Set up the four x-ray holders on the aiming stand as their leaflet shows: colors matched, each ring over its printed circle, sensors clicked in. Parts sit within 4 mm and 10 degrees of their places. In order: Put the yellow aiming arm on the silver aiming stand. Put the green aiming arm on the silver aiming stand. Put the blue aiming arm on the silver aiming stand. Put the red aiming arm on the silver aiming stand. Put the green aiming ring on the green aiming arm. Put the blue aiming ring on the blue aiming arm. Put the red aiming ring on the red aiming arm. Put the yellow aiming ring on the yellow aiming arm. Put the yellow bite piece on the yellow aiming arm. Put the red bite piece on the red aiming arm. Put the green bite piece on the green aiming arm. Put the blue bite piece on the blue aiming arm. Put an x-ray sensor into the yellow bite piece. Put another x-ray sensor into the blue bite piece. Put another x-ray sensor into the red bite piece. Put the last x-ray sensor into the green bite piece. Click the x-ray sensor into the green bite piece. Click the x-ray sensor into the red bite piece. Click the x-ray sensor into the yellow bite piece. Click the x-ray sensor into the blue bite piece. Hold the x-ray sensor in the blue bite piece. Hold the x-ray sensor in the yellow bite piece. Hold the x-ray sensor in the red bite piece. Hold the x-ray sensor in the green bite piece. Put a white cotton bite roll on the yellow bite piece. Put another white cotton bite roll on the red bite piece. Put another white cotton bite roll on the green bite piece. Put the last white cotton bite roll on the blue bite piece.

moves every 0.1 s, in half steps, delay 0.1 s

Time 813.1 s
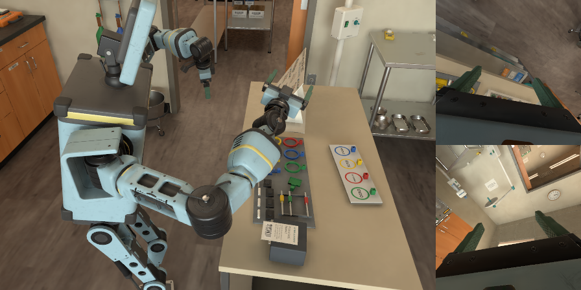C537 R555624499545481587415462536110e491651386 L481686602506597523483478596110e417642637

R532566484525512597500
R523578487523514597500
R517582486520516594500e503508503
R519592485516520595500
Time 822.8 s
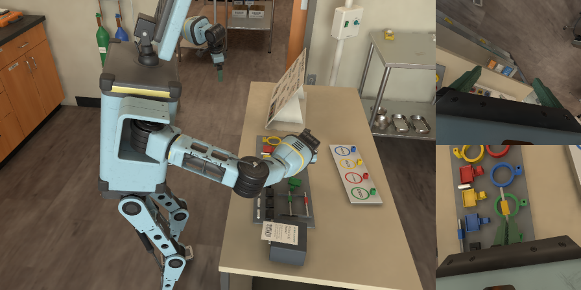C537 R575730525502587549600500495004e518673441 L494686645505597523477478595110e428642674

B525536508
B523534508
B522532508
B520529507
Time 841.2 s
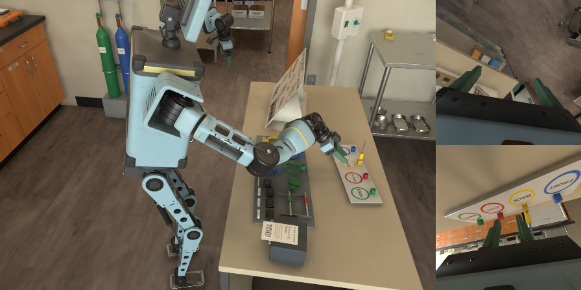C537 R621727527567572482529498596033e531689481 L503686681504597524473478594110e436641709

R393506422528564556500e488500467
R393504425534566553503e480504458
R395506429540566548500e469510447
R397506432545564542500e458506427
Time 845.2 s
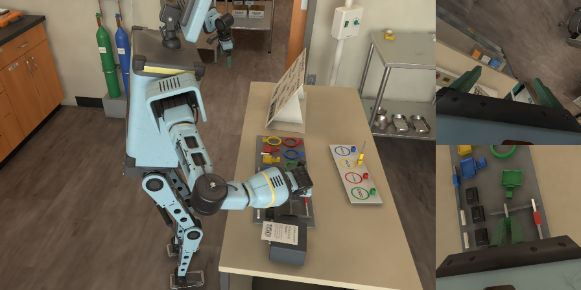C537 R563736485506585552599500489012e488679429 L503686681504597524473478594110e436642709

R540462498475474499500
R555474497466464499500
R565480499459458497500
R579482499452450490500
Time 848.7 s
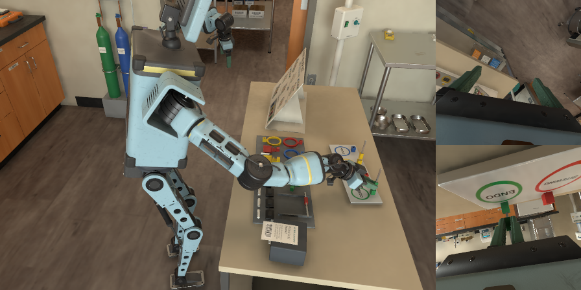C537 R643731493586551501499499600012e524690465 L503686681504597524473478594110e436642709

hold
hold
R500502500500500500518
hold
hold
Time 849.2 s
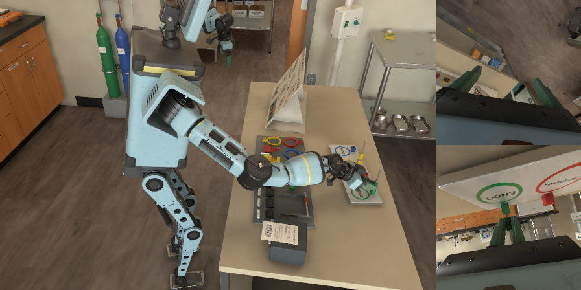C537 R643732493586551501499499600022e524690465 L503686681504597524473478594110e436642709

hold
R500500500
hold
hold
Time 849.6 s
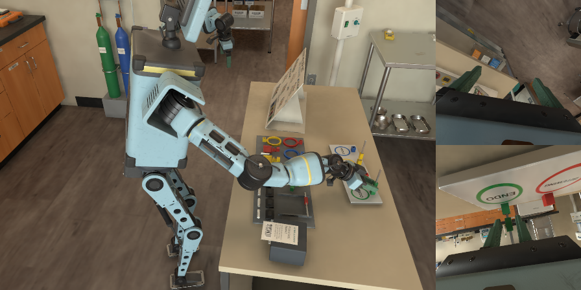C537 R643732493586551501499499600030e524690465 L503686681504597524473478594110e436642709

R486492500
R470482501499502501500e484492468
R449478499500508506500e477490458
R429480504502514514500e476488457
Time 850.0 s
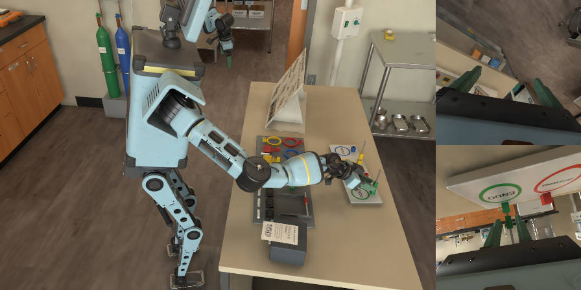C537 R640730493586551501500499600030e522690462 L503686681504597524473478594110e436642709

R409490509505530528500e487484471
R391498515506544541503e500488492
R375504522511554550500e510496507
R369508524518560554500e514502517
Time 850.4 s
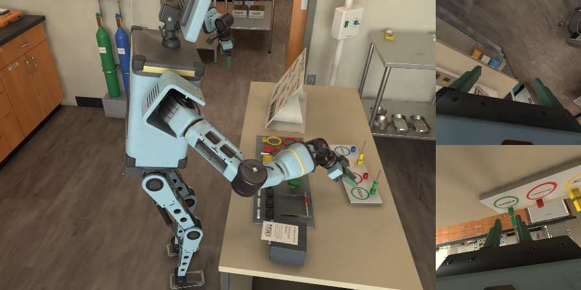C537 R621727495573567486521498598033e519687456 L503686681504597524473478594110e436641709

R365506529527564555500e511508520
R362506534532564552503e502514517
R362510537538564549500e490520504
R363508541544564547500e482506481
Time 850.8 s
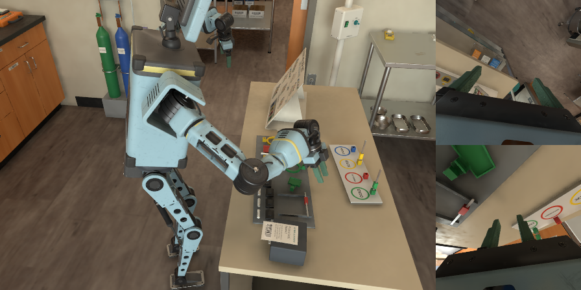C537 R592729501533592478562497578036e520689458 L503686681504597524473478594110e436641709

R366508544550564541500e464504459
R368506547554564534500e442514447
R377506547556560524500
R385506548555558517503
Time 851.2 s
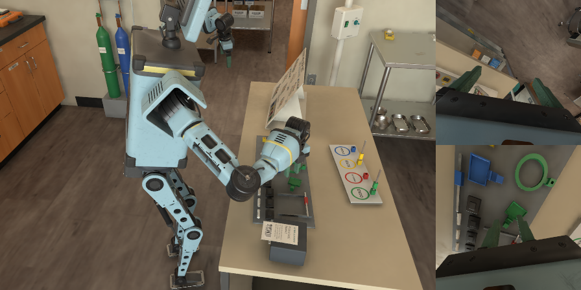C537 R563731511499600507592498540036e512691451 L503686681504597523473478594110e436641709

R400504545553554513500
R415504539546546508500
R440504529535534502500
R463506519523522501500
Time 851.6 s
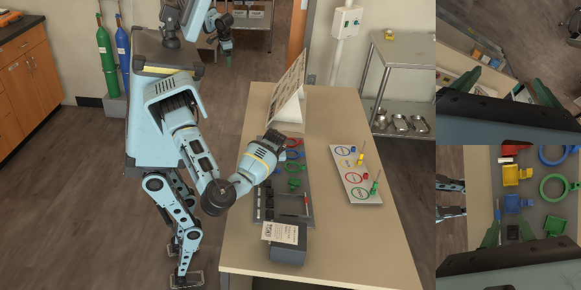C537 R541732519500590543600499501039e492691437 L503686681504597523473478594110e436642709

R483504511513510502500
R493502504506504500500
R499502501
hold
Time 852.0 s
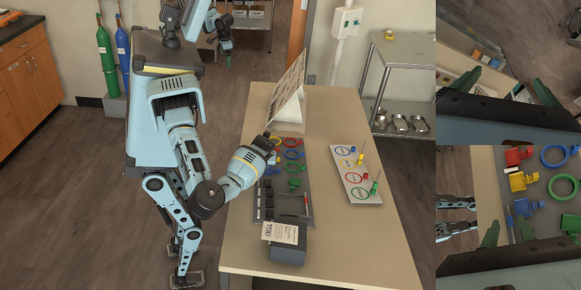C537 R536732522505585552599500490039e485688432 L503686681504597524473478594110e436641709

hold
R500500500
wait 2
R500502500501500501489
R503506500501502501500
R503516500
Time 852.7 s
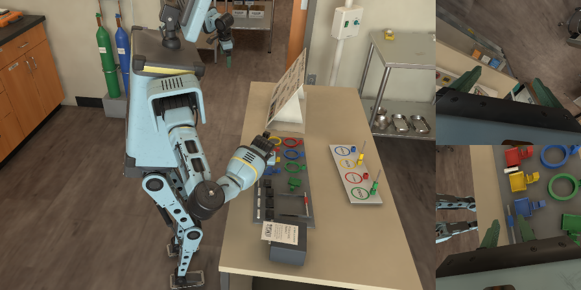C537 R536733522505585553599500490033e485688432 L503686681504597524473478594110e436641709

R501524501
R500530500
R500530500
R500524500
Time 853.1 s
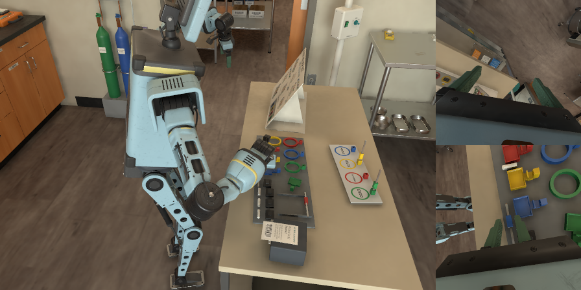C537 R537737522506585553599500489028e484691433 L503686681504597524473478594110e436641709

R500514500
R500506500
R500502500
hold
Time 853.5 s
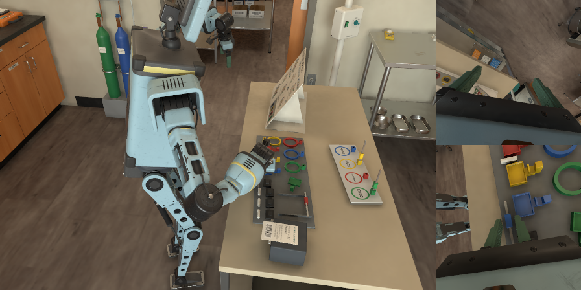C537 R537741522506585553599500489028e483692434 L503686681504597524473478594110e436641709

R500500500500500500472
hold
hold
hold
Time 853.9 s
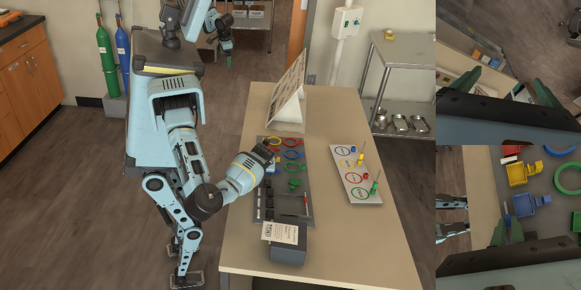C537 R537741522506585553599500489012e483692434 L503686681504597524473478594110e436641709

hold
hold
R500486500
R501468501
R511456503494494500500
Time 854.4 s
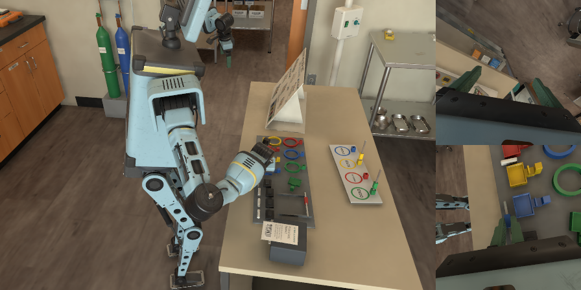C537 R537739522506585553599500489012e484692434 L503686681504597524473478594110e436641709

R525454506487488501500
R546464511479480501500e572534553
R563476517472470499500
R573480522466464499500
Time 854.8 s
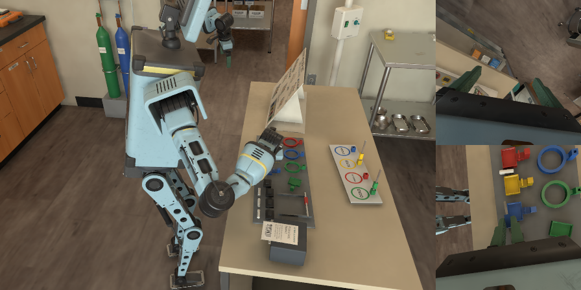C537 R544731524500590543600500501012e493694439 L503686681504597524473478594110e436641709

R587480525459458495500
R601484528456454489500
R612484532454450483500
R616486533453446479500
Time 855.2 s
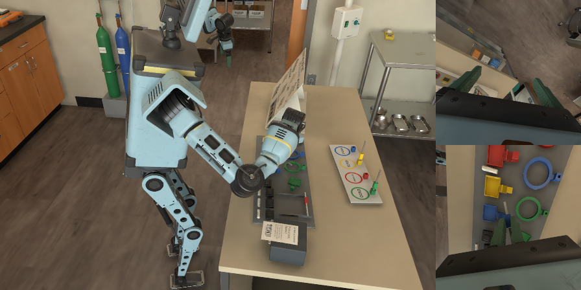C537 R563727530495599513594500533012e518696461 L503686681504597524473478594110e436642709

R623486538454444475500
R628488539457444469500
R628490539463444464500e542450579
R630490542466442458500e530456570
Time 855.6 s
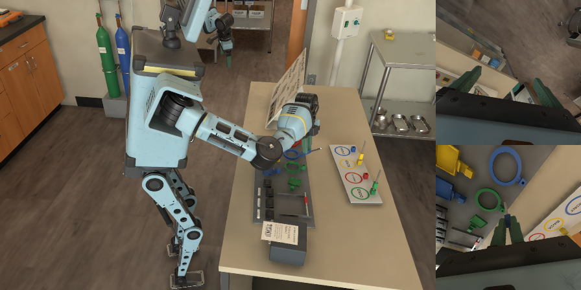C537 R590724538516597481573501569012e534685484 L503686681504597524473478594110e436642709

R632492546470442454500
R632494549475442453500
R629496552482444451500
R624494553486444450500
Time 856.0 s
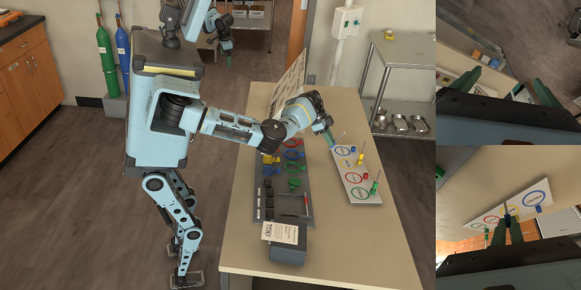C537 R618721548556580476539501592012e539678499 L503686681504597524473478594110e436641709

R609498548491450456500
R588502541495458463500
R557506529499472473500
R531510518502482484500
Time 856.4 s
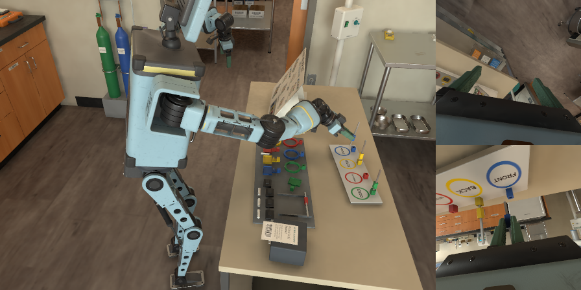C537 R640720557582557494507501600012e539678507 L503686681504597524473478594110e436641709

R514510509502490493500
R506506503
R501502501501498499500
hold
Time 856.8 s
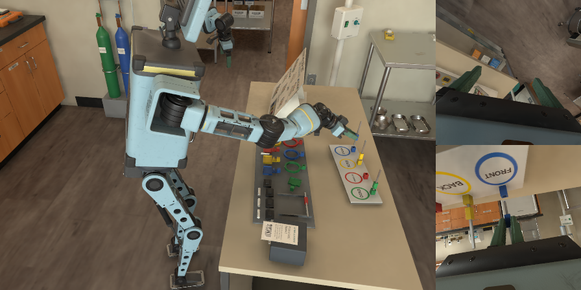C537 R642721559585553499501500600012e538680509 L503686681504597524473478594110e436641709

hold
hold
hold
R501506501500500497500
R501512501502498496500
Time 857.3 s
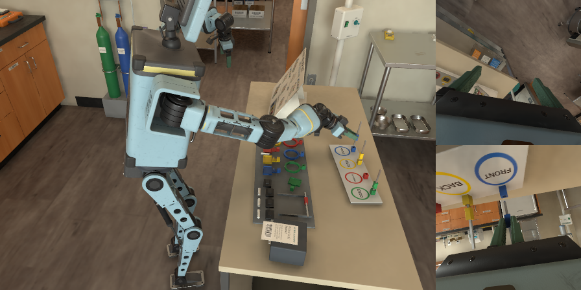C537 R642721559585553499501500600012e538680509 L503686681504597524473478594110e436641709

R501514501
R501512499500498497500
R500518500
R500522500
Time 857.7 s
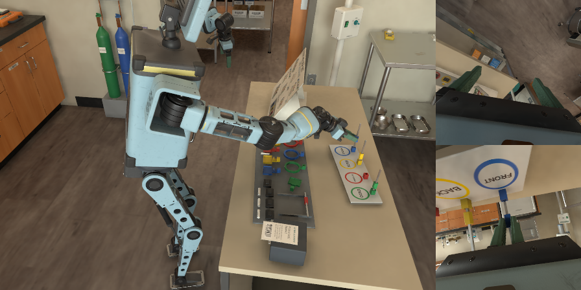C537 R643724559586551501500499600012e538681509 L503686681504597524473478594110e436641709

R499524501
R500522500
R500518500
R500510500
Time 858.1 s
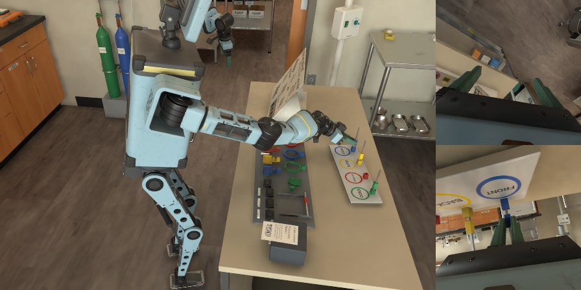C537 R643729559586551501499499600012e537684511 L503686681504597524473478594110e436641709

R500506500
hold
hold
R500504500501500501518
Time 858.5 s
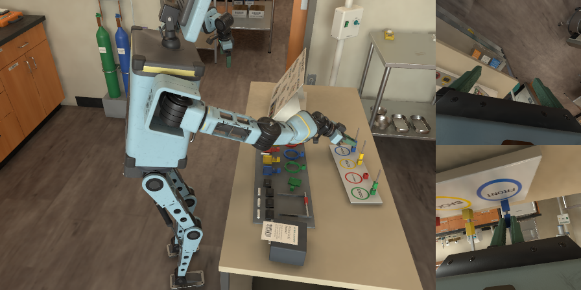C537 R643730559586550501499499600012e536684512 L503686681504597524473478594110e436641709

hold
hold
hold
hold
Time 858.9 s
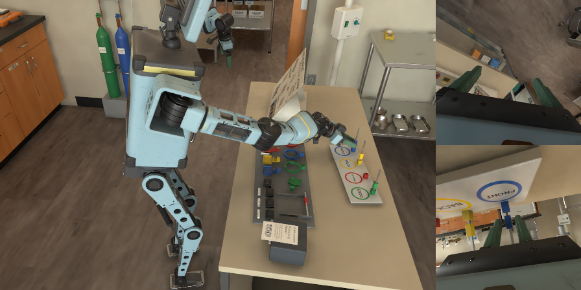C537 R643730559586551501499499600030e536684511 L503686681504597524473478594110e436642709

hold
R487494501e505494482
R472484499
R462470497
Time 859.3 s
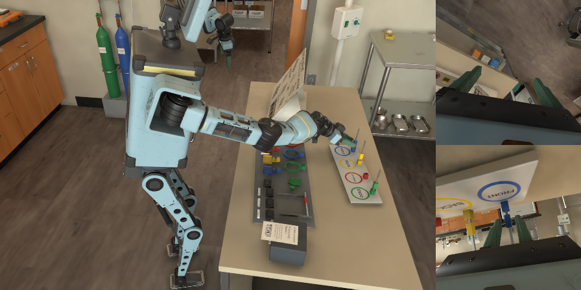C537 R641729560586551501499499600030e537684510 L503686681504597524473478594110e436642709

R459458497
R472430499
R492408500
R506406500e514454489
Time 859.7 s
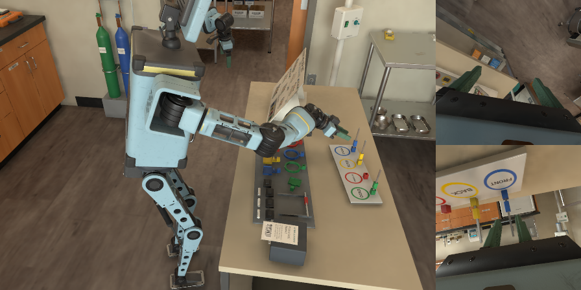C537 R634717559586551501499499600030e538682499 L503686681504597524473478594110e436642709

R511424500e513458499
R511446500e510470505
R508470500
R506486500
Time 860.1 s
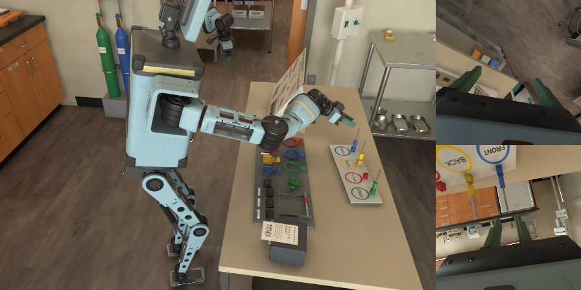C537 R636703559586551501499499600030e540673498 L503686681504597524473478594110e436641709

hold
hold
hold
B502505500
R500500500 B505513500
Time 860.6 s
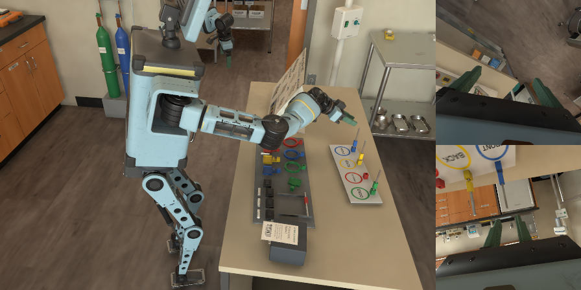C537 R636701559586551501499499600030e540673498 L503686681504597524473478594110e436641709

B507521500
B508524501
B508522501
B506516500
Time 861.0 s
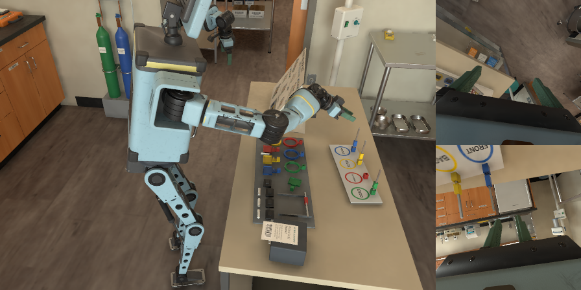C537 R638701569586551501499499600030e541673506 L504686691504597523473478594110e437641717

hold
hold
hold
hold
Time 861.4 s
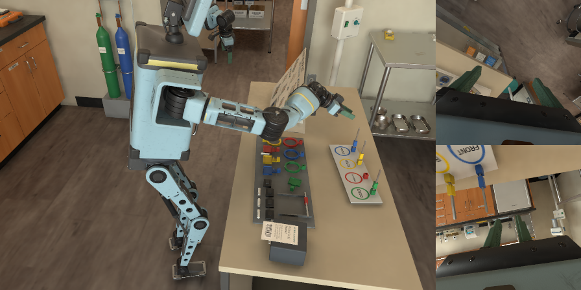C537 R638701571586551501499499600030e542673510 L504686694504597524473478594110e438641722

hold
hold
hold
hold
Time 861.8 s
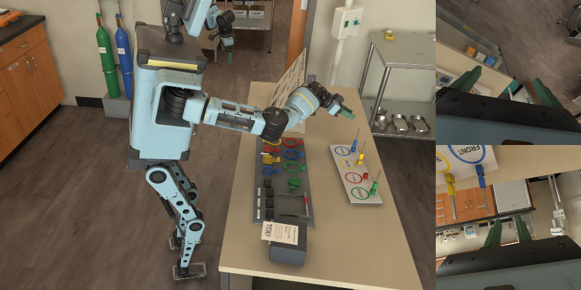C537 R638701572586551501499499600030e542673510 L505686694504597524473478594110e438641721

R492500486500506506500
R481504471501514516500
R466510447503526527500
R451520422504538540500
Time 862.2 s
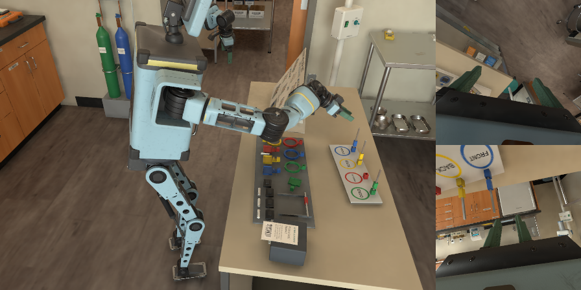C537 R635702567582557496507498600030e542672509 L504686694504597524473478594110e438641721

R441530405510546548500
R432534399515550551503e497494465
R428536400520550553500
R428532400524552552500
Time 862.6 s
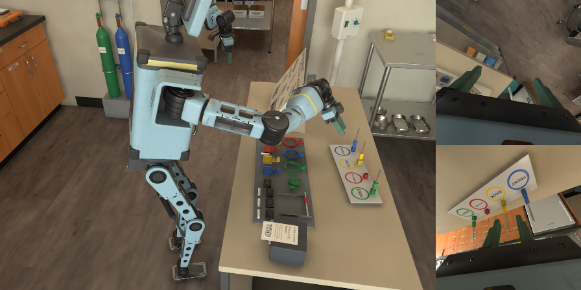C537 R622708547552583479540498592033e541671502 L504686694504597524473478594110e438641721

R428534403530552549500
R428532406534550545503
R429534407538550541500
R432532410541552538500
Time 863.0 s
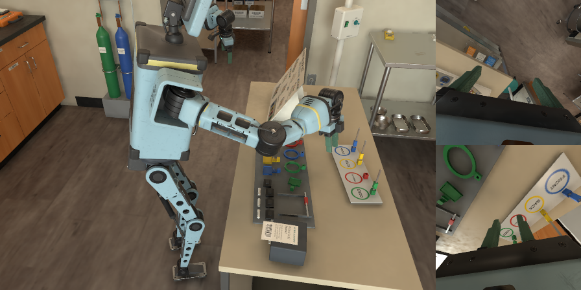C537 R607715527513599489571498570036e538674490 L504686694504597523473478594110e438641721

R435530413543552534500e450522415
R436530415547550530500e438522408
R437530416550550524500
R440530419552548520500
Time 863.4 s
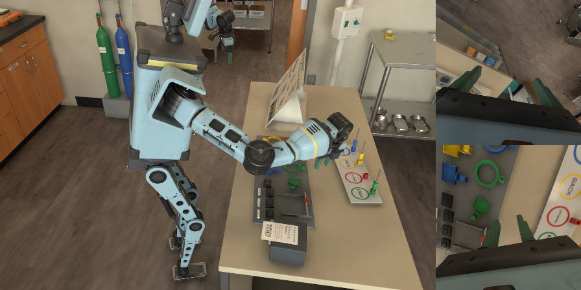C537 R593722508492597523593499538036e527680472 L505686694504597523473478594110e438641721

R446526422551546513500
R450524426549544509500
R459522437542538504500
R470518451534530501500
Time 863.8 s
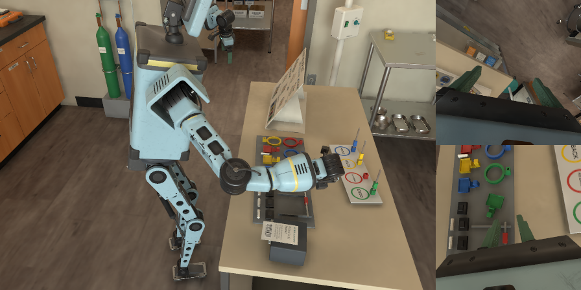C537 R581728491498581559600500504036e507684453 L504686693504597523473478594110e438641722

R482514470523520501500
R491510484511510500500
R496506493506504500500
R497504497
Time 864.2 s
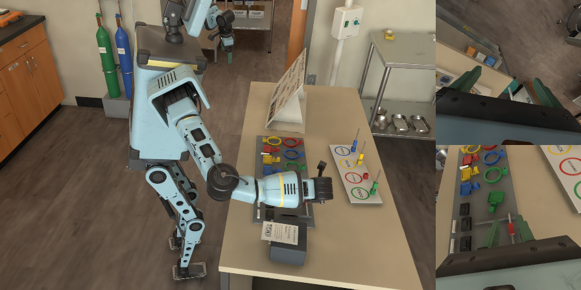C537 R578731485506571570600500490036e497684447 L504686694504597524473478594110e438641722

hold
hold
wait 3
R501502499500502500492
R500506497
